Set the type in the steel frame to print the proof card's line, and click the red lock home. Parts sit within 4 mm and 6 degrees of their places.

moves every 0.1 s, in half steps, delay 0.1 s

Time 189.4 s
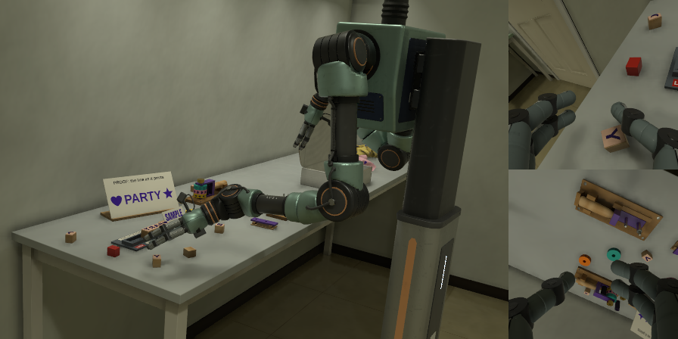C513 R544579733470591530486527405038t500472646i512527647m488527647e620575694 L441627587417551476505550586038t500528646i512473646m488473647e552580555

L479492473441532446500
L484494481446540441500
L489494486449550436500
L493492493453560434500
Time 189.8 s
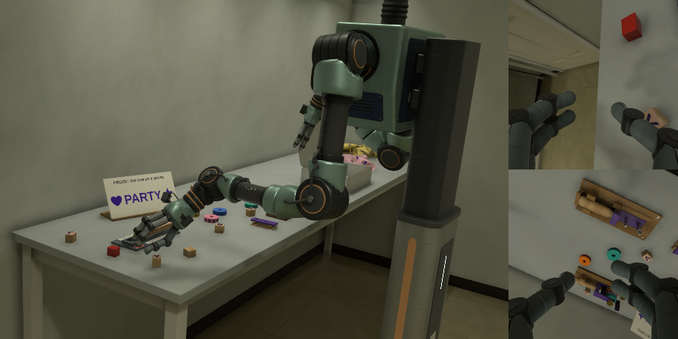C513 R544579733470591530486527405038t500472646i512527647m488527647e620575694 L437627582435571472551567553038t500528646i512473646m488473647e539580551

L498494500459570432500
L501494508465576435500
L507494513474584438500
L510494519480592439500
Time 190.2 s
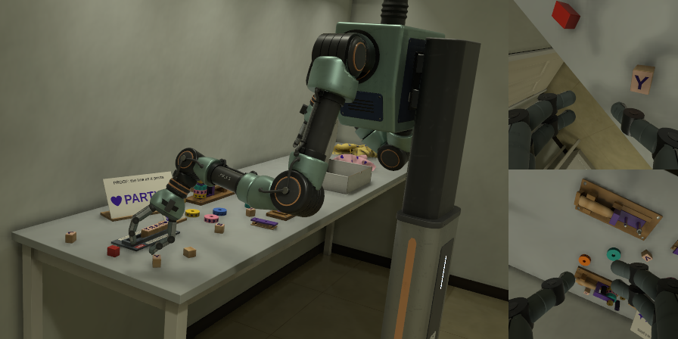C513 R544579733471591530486527405038t500472646i512527647m488527647e620575694 L438626584461590480592540496038t500528646i512473646m488473647e524576548

L514494520489602441500
L517494523496606444500
L518494521504598455500
L517496517508584464500
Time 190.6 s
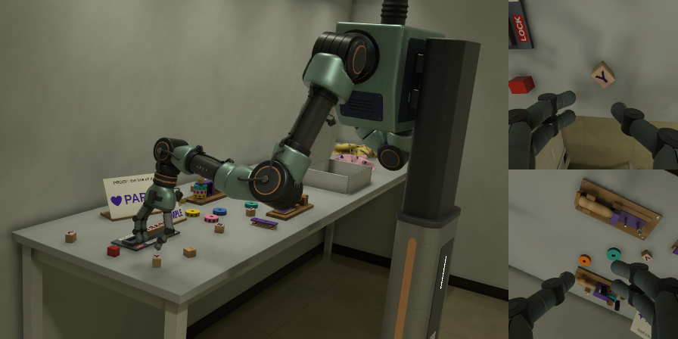C513 R544579733471591530486527405038t500472646i512527647m488527647e620575694 L441626589489599494572504431038t500528646i512473646m488473647e513572547

L514496512508562476500
L507494507506534487500
hold
L502496500502504500500
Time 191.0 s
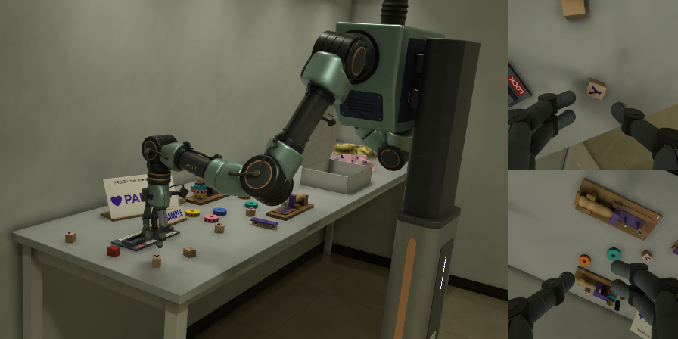C513 R544579733471591530486527405038t500472646i512527647m488527647e620575694 L443625591500600500548500412038t500528646i512473646m488473647e510571547

L504498499
L502498500500500500500
hold
hold
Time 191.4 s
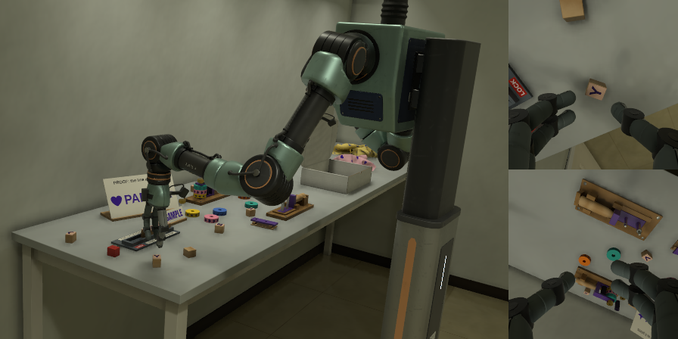C513 R544579733471591530486527405038t500472646i512527647m488527647e620575694 L443625591500600500548500412038t500528646i512473646m488473647e510571547

L502502498
L501508496
L503520493
L501534494
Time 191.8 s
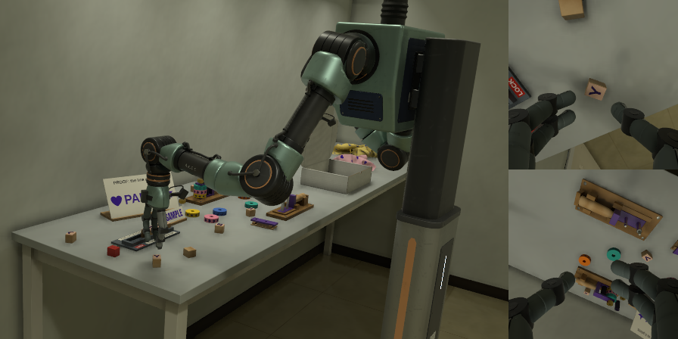C513 R544579733471591530486527405038t500472646i512527647m488527647e620575694 L443627590500600500548500412038t500528646i512473646m488473647e510571547

L501542496
L502542500t500498500i500501500m500502500
L502530500t500489500i500510500m500511500
L502518500t500497499i500502500m500502499
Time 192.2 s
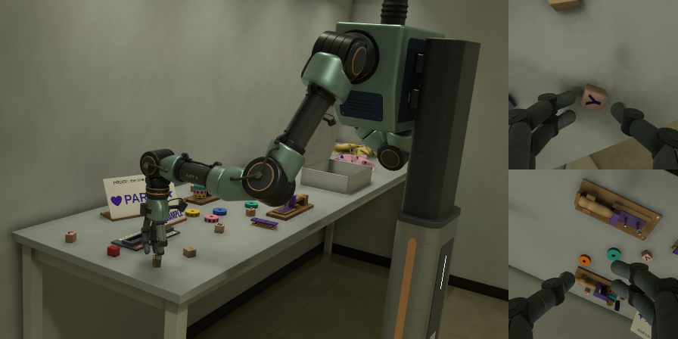C513 R544579733471591530486527405038t500472646i512527647m488527647e620575694 L443636590500600500548500412033t500525646i512475647m488476647e512572549

L500506500t500498500i500501500m500502500
L502502500t500495500i500505500m500505500
L502500498t500495500i500505500m500505500
Lt500495500i500505500m500505500
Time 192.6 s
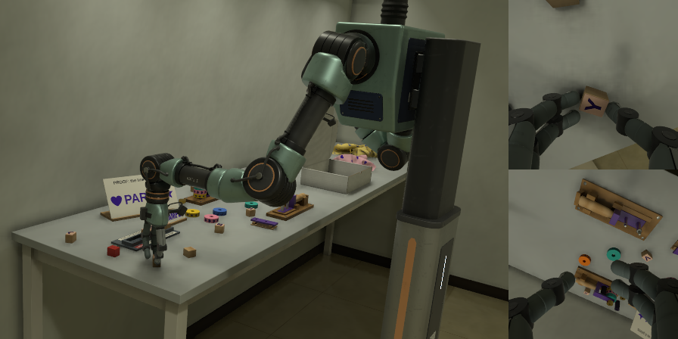C513 R544579733471591530486527405038t500472646i512527647m488527647e620575694 L443637590500600500548500412022t500520646i512480647m488481647e512572549

Lt500498499i500502499m500501499
Lt500494498i500505498m500503499
Lt500491496i500508497m500506498
L502488500t500490496i500509497m500506498
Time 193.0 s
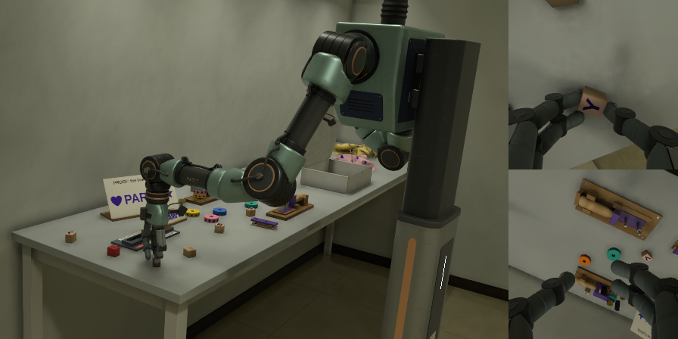C513 R544579733471591530486527405038t500472646i512527647m488527647e620575694 L443637590500600500548500412019t500518645i512480647m488485646e512572549

L500474502500498500500i500510497m500505498
L496448513500488502500
L489426529503476504500t500492498i500511497
L478432555505460507500
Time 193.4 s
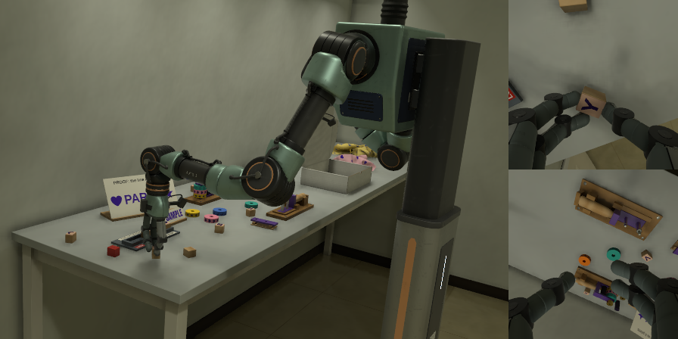C513 R544579733471591530486527405038t500472646i512527647m488527647e620575694 L442627593498600501556501417015t500517645i512479647m488489644e510571549

L468462581510448508500
L460482601512440510500
L455494608514438510500i500513496m500501500
L460502601514440510500
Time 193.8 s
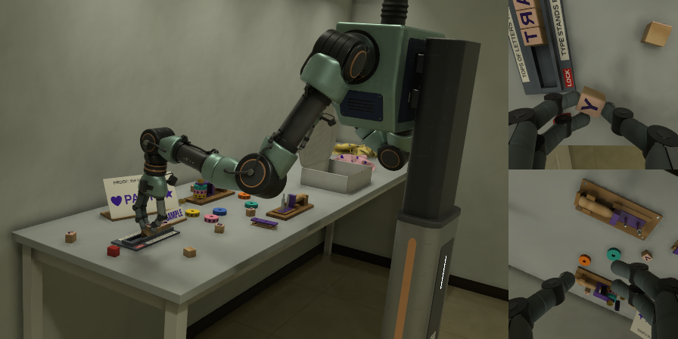C513 R544579733471591530486527405038t500472646i512527647m488527647e620575694 L434623612491599506584511446015t500516645i512479647m488490644e506572566

L464510590514442508500
L477514561511456506500
L488512535507472505500
L496508511504486501500
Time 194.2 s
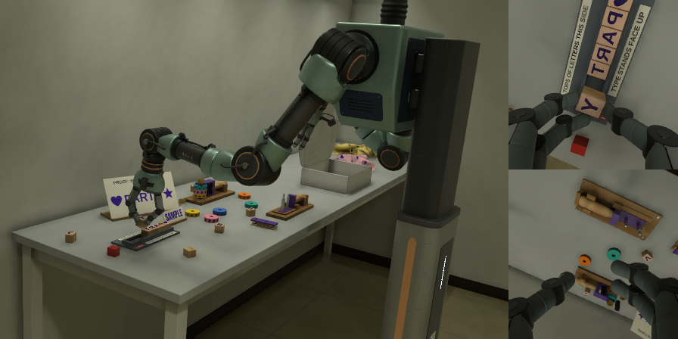C513 R544579733471591530486527405038t500472646i512527647m488527647e620575694 L428625627484598510596517477015t500516645i512479647m488490644e505570579

L498502502502496502500
hold
hold
L504506497502498502500
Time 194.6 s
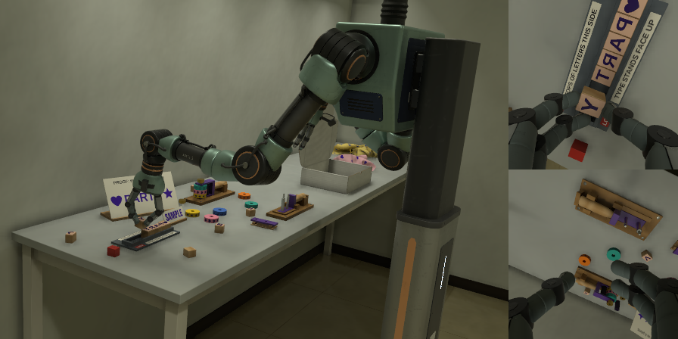C513 R544579733471591530486527405038t500472646i512527647m488527647e620575694 L427626627484598510596518479015t500516645i512479647m488490644e505570579

L506514497505496503500
L506522497503496504500
L504524497
L502520500
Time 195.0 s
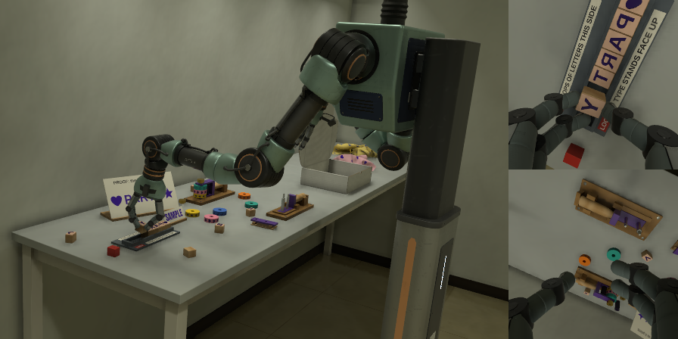C513 R544579733471591530486527405038t500472646i512527647m488527647e620575694 L428630627482598511596520482015t500516645i512479647m488490644e506571578

L502516500
L506510497
L507506497500500498500
L502506502494500489500
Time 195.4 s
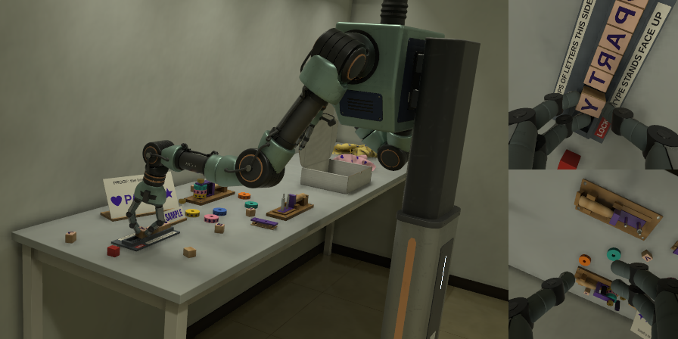C513 R544579733471591530486527405038t500472646i512527647m488527647e620575694 L428633627482598511596520482015t500516645i512479647m488490644e507571578

L497510507488500480500
L498508511487500476500
L500502510488500480500
L501496504494500489500
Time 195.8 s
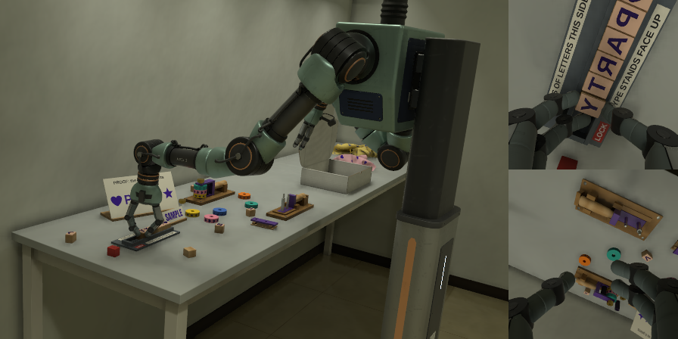C513 R544579734471591530486527405038t500472646i512527647m488527647e620575694 L428635629497600503598504481015t500516645i512479647m488490644e498564587

hold
L502496498500500500500
hold
L502498500
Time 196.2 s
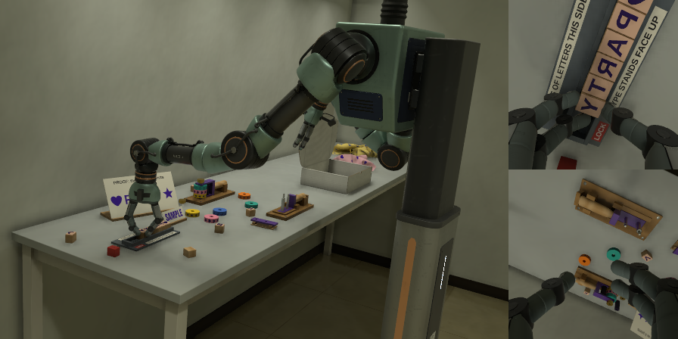C513 R544579733470591530486527405038t500472646i512527647m488527647e620575694 L428635629498600502598502481015t500516645i512479647m488490644e497562588

Lt500495498i500510497
Lt500498499i500504499
L502500500t500501500i500499500m500499500
Lt500502500i500498500m500498500
L502498500t500503500i500497500m500496500
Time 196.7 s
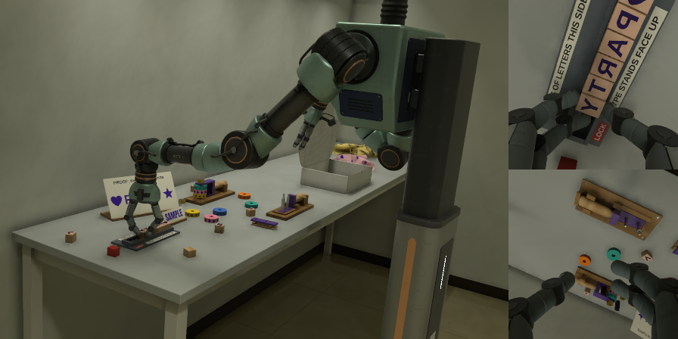C513 R544579733471591530486527405038t500472646i512527647m488527647e620575694 L428635629498600502598502481017t500517645i512477647m488490644e497562588

L502492500t500504500i500496500m500495500
L502488498t500509500i500493500m500488502
L504478497t500508500i500496499m500488502
L506464497500504500500i500500499m500490502
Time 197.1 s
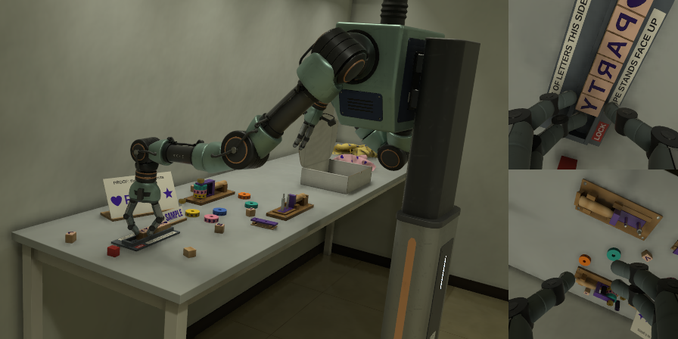C513 R544579733471591530486527405038t500472646i512527647m488527647e620575694 L428634629498600502598502481030t500524645i512472647m488482645e497563588

L519446490500516500500m500494501
L537436483498532500500t500501500
L567452469498552500500
L592478458498564498500m500498500
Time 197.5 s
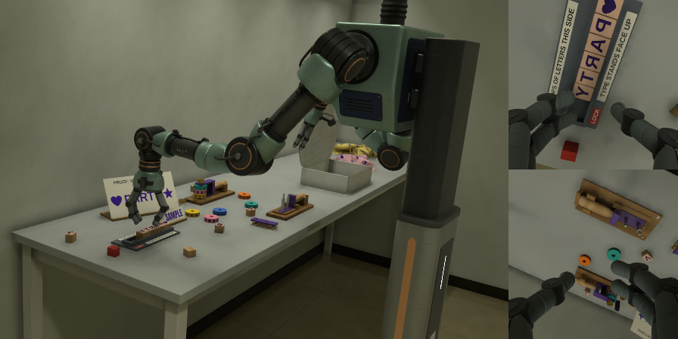C513 R544579733471591530486527405038t500472646i512527647m488527647e620575694 L433623627498600502594503465037t500528645i512473646m488474646e504569582

L609496451498572498500
L611500451498574498500
L603508454497572496500
L585514464497562496500
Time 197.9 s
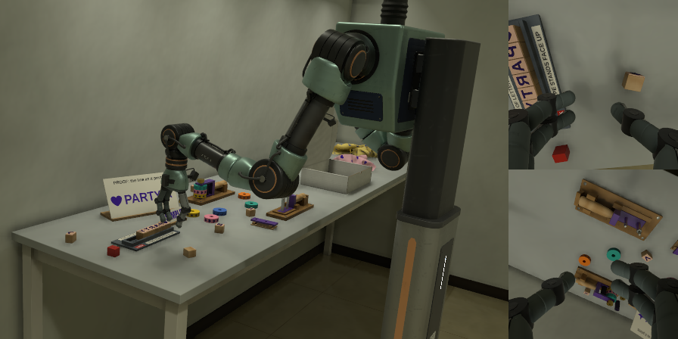C513 R544579733471591530486527405038t500472646i512527647m488527647e620575694 L456622617499600501563502423038t500528645i512473646m488473646e522578569

L557516477498544498500
L530514486498526498500
L509508494500512500500
hold
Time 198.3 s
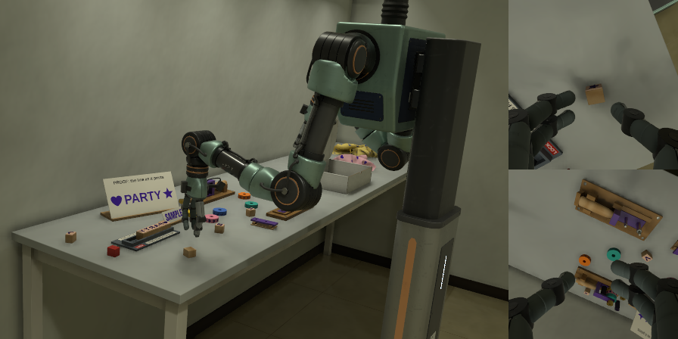C513 R544579733471591530486527405038t500472646i512527647m488527647e620575694 L466625612500600500539500408038t500528645i512473646m488473646e529580565

L502500500500500500500
L502498500
hold
hold
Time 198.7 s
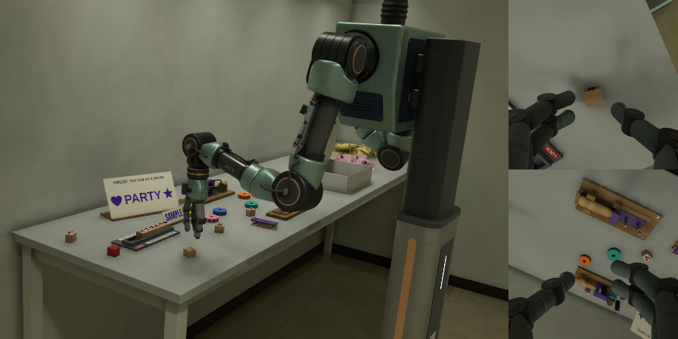C513 R544579733471591530486527405038t500472646i512527647m488527647e620575694 L466625612500600500538500408038t500528645i512473646m488473646e529580565

L500500498
L500504498
L502510498500502500500
L502518498
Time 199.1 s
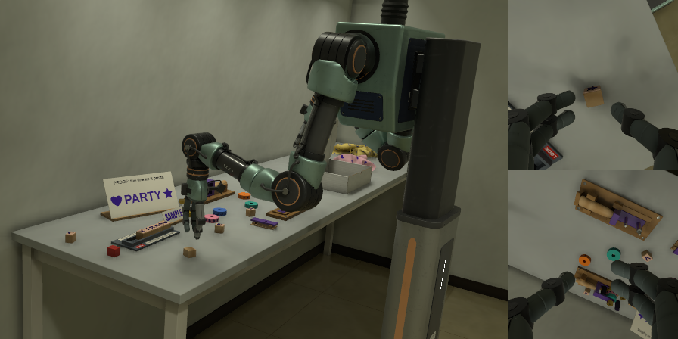C513 R544579733471591530486527405038t500472646i512527647m488527647e620575694 L466626612500600500538500407038t500528645i512473646m488473646e529580565

L500526500500502500500
L500530500500502500500
L502534500
L502532498500502500500
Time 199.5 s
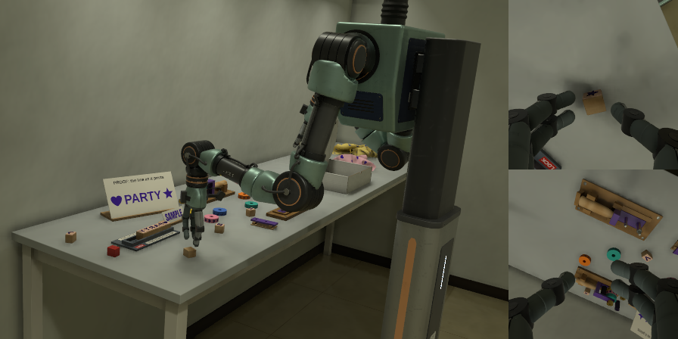C513 R544579733471591530486527405038t500472646i512527647m488527647e620575694 L466633612500600500537500407038t500528645i512473646m488473646e530580566

L502526498
L502518498t500496500i500504500m500503500
L502514498t500489500i500511500m500511500
L500510498i500511500
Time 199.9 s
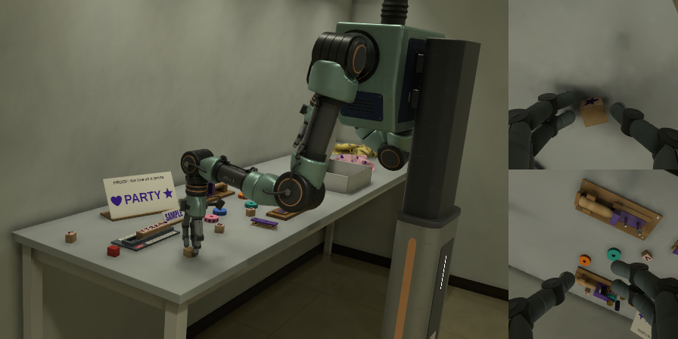C513 R544579733471591530486527405038t500472646i512527647m488527647e620575694 L466638612500600500536500407031t500524645i512476646m488476646e530580566

Lt500498500i500502500m500502500
L502502500t500495498i500503499m500503499
Lt500491497i500505498m500506498
Lt500491497m500507498
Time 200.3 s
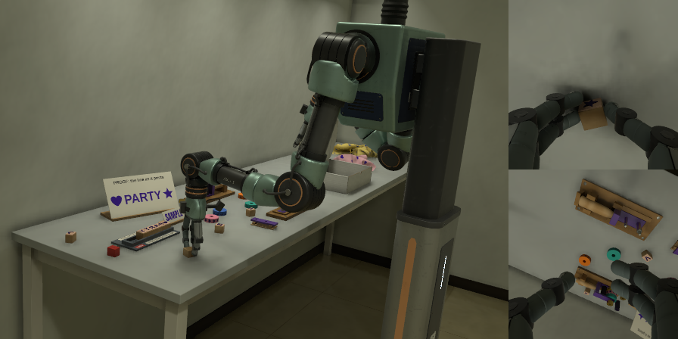C513 R544579733471591530486527405038t500472646i512527647m488527647e620575694 L466639612500600500536500407020t500518645i512483646m488479646e531580566

Lt500492497i500506498m500509497
Lm500510497
L500498498
L500496498t500493498i500501500
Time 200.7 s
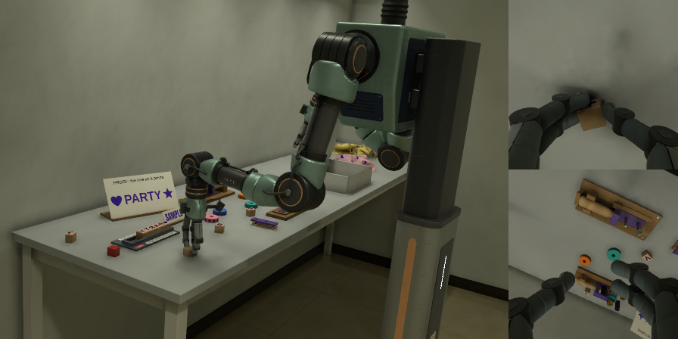C513 R544579733471591530486527405038t500472646i512527647m488527647e620575694 L466638612500600500536500407016t500517644i512488644m488479646e531580566

L500490498500498500500
L500480500500492500500
L500470500502482500500
L498468500504456497500
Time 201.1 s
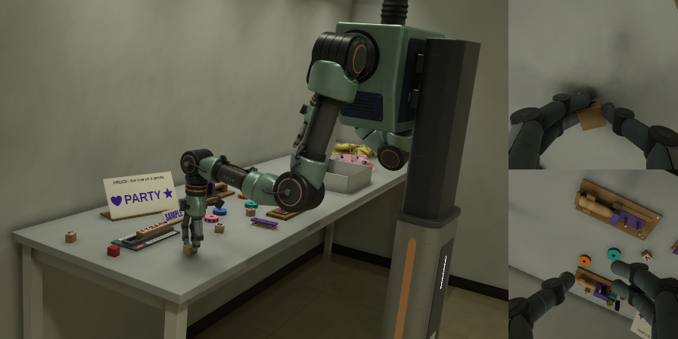C513 R544579733471591530486527405038t500472646i512527647m488527647e620575694 L466635612500600500542500409016t500517645i512489644m488479646e530580566

L498472500509430494500
L493480497524412487500
L492488491542406484500
L495492487555412488500
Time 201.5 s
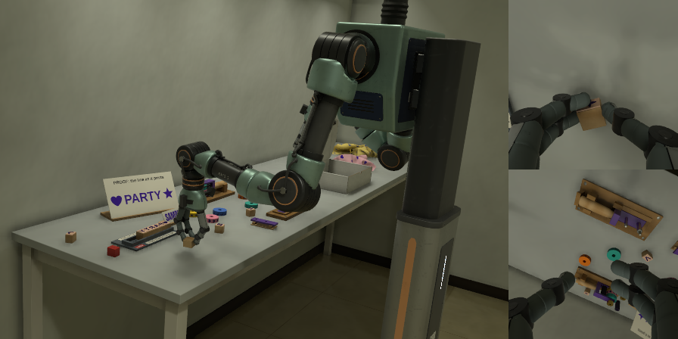C513 R544579734470591530486526405038t500472646i512527647m488527647e620575694 L464631613504598518585506448016t500517645i512489644m488479646e526578554

L501494486562428493500
L506494489565458498500
L506498489565480502500
L502502489560492505500
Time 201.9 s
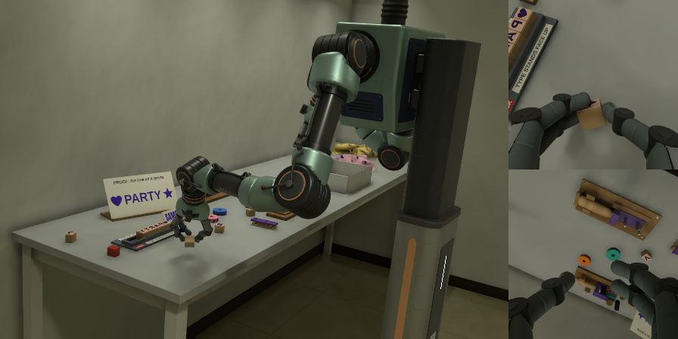C513 R544579733470591530486527405038t500472646i512527647m488527647e620575694 L465630611495581559598516487016t500517645i512489644m488479646e529569527

L500508490552496507500
L500514490548500507500
L502518489548500507500
L502520491544498506500
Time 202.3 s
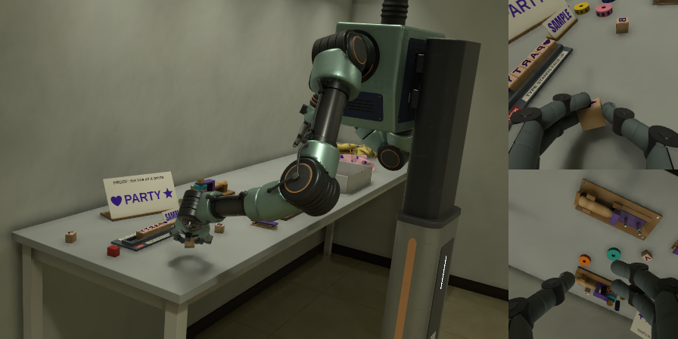C513 R544579733471591530486527405038t500472646i512527647m488527647e620575694 L464632610491554584597523495016t500517645i512489644m488479646e531567523

L501520496529498505500
L500516500517500503500
L500512500
L504508499502500502500
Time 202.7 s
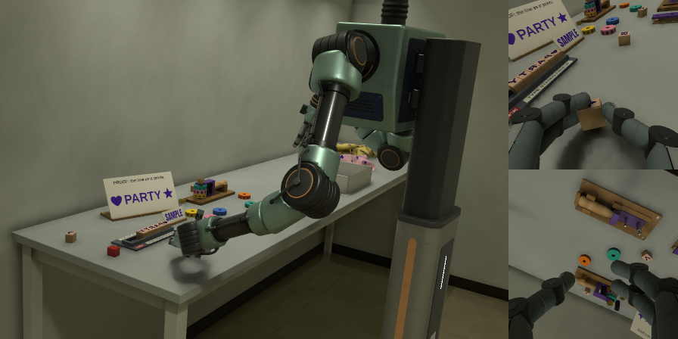C513 R544579733471591530486527405038t500472646i512527647m488527647e620575694 L464636609489541591597526500016t500517645i512489644m488479646e532570527

L502502500m500511497
L502500500
hold
hold
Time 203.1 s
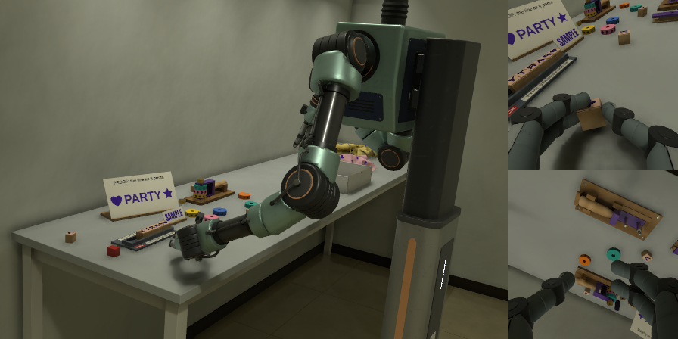C513 R544579733471591530486527405038t500472646i512527647m488527647e620575694 L464636609489541591596526500016t500517645i512489644m488479646e532570528

L502500500t500495499m500508498
Lt500499500m500502500
Lt500501500i500499500m500499500
Lt500502500i500497500m500498500
Lt500503499i500496500m500497499
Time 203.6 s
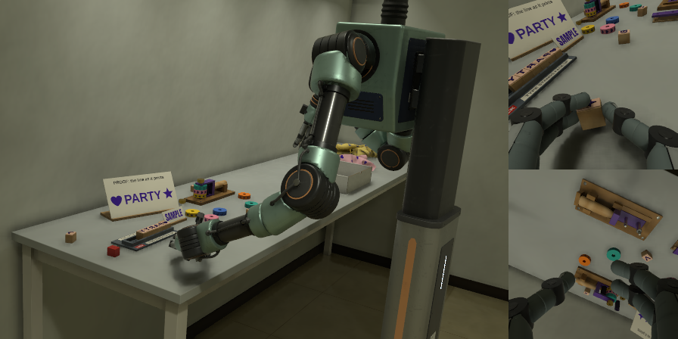C513 R544579733471591530486527405038t500472646i512527647m488527647e620575694 L464637609489541591596526500019t500519645i512488644m488477647e532570528

Lt500506500i500492501m500495500
L502496500t500508500i500489502m500494500
L502492500i500490502m500497500
L502482500i500492502
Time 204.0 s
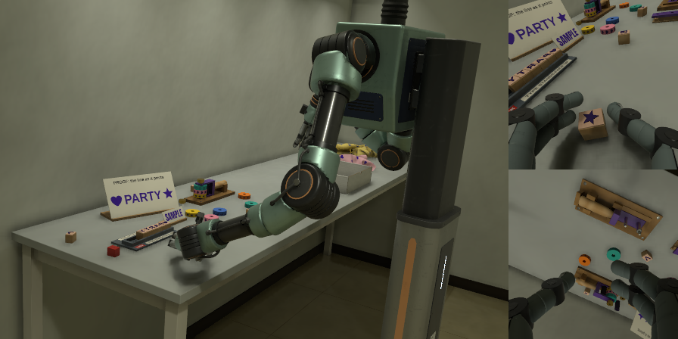C513 R544579733471591530486527405038t500472646i512527647m488527647e620575694 L464636609489541591596526500034t500526645i512478646m488472647e532570527

L502472500
L507460505500504500500t500501500
L517456515498510498500
L537468536489524498500
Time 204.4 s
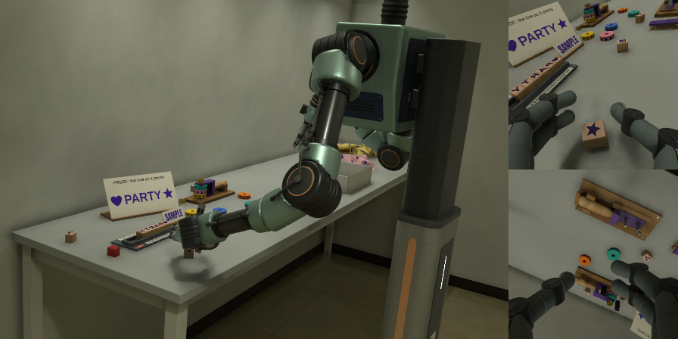C513 R544579733471591530486527405038t500472646i512527647m488527647e620575694 L466629611492542591596526497037t500528645i512474647m488473647e532567523

L557482552481536495500
L559490556467542496500
L551492545453542497500
L529492523439530499500
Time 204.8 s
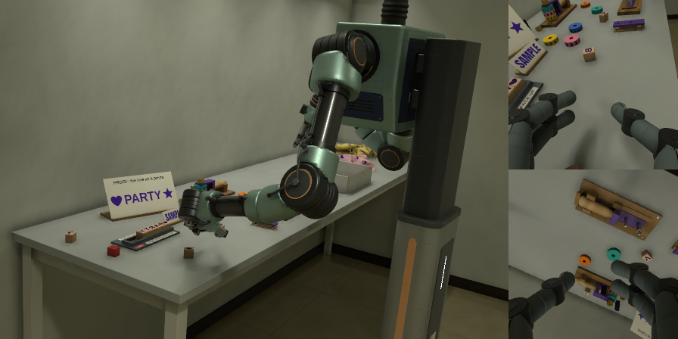C513 R544579733471591530486527405038t500472646i512527647m488527647e620575694 L478627621517561578592519465038t500528645i512474647m488473647e530572531

L502492502427516503500
L474492482424498508500
L454492470423482512500
L446492461427470514500
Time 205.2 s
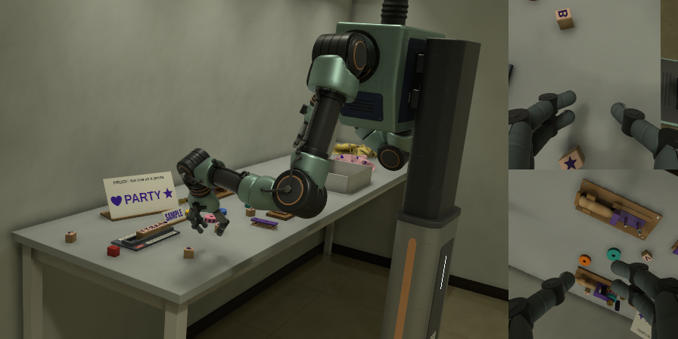C513 R544579733471591530486527405038t500472646i512527647m488527647e620575694 L474626618515592536591501459038t500528645i512474647m488473647e527577548

L450492459434462516500
L461494465450464515500
L477494476470476512500
L489496486485488507500
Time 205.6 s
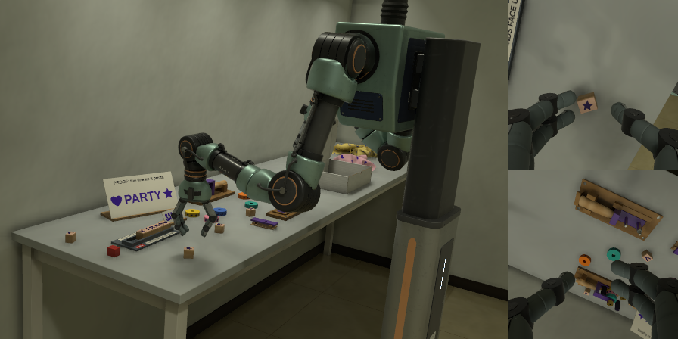C513 R544579734471591530486527405038t500472646i512527647m488527647e620575694 L465625611501600503598500482038t500528645i512474647m488473647e527579561

hold
hold
hold
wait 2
L500500500
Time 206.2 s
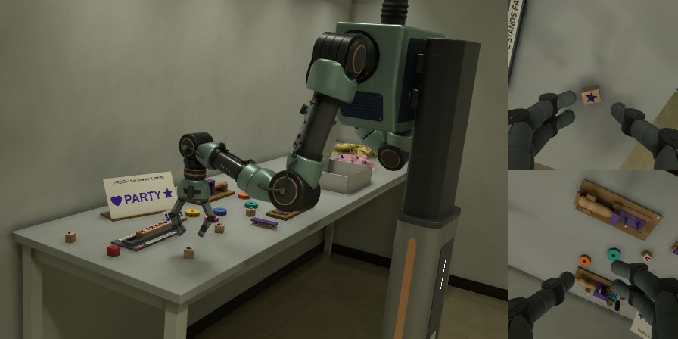C513 R544579733471591530486527405038t500472646i512527647m488527647e620575694 L464625610500600500599500483038t500528645i512474647m488473647e527579562

hold
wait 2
L500502498
L498510498500502500500
L498524500
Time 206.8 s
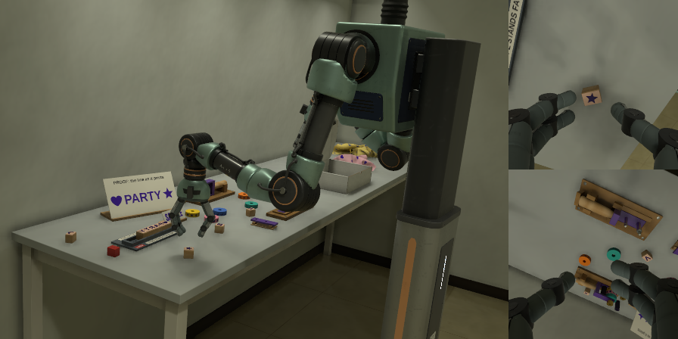C513 R544579733471591530486527405038t500472646i512527647m488527647e620575694 L464626610500600500599500483038t500528645i512474647m488473647e527579563

L498536500500502500500
L500542498500502500500
L502540498t500497501i500505500m500504500
L504528499t500489500i500511500m500512500
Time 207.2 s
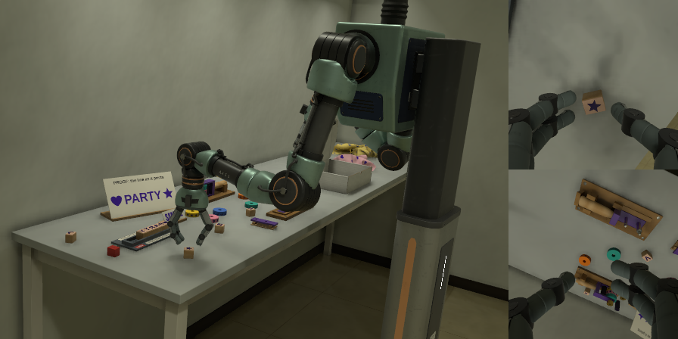C513 R544579733471591530486527405038t500472646i512527647m488527647e620575694 L463634610500600500598500481037t500528645i512474647m488473647e528580563

L502514500t500498499i500503499m500502499
L500506500t500498500i500503500m500502500
Lt500498500i500501500m500502500
Lt500495499i500504499m500504499
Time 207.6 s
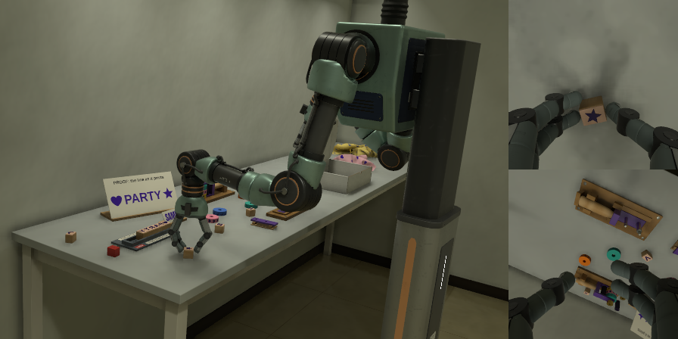C513 R544579733471591530486527405038t500472646i512527647m488527647e620575694 L463637610500600500598500481027t500523645i512480647m488478646e528580564

Lt500498500i500503500m500502500
Li500501500
Lt500497499i500502499m500503499
L502496498t500492497i500505498m500506498
